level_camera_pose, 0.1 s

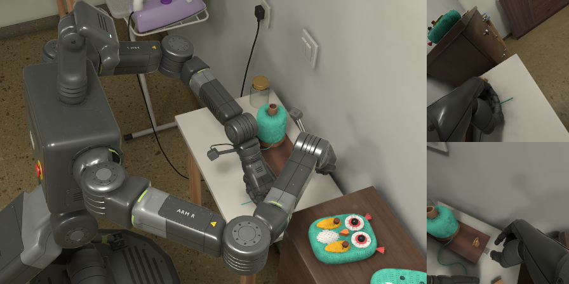R 245 1284 1065, -34 89 29, 88 19 44, 5, tips 15 33 125, 16 61 126, 6 44 75, -10 40 66, -21 39 59. L 116 1419 1037, 0 100 0, -52 0 85, 0, tips 18 -40 106, 19 -52 107, 6 -44 74, -10 -40 65, -21 -39 59. Base. Camera 1414, 0 75 66, 100 0 0
R561821516466589529588519544005t500500500i500500500m500500500r500500500l500500500 L529855509500600500448500585000t500500500i500500500m500500500r500500500l500500500 B500500500

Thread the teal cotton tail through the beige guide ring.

Ri499500500r500500499l500501499 L529854510500600500448500585000t501494497i501506498m500500498r499500498l501500497
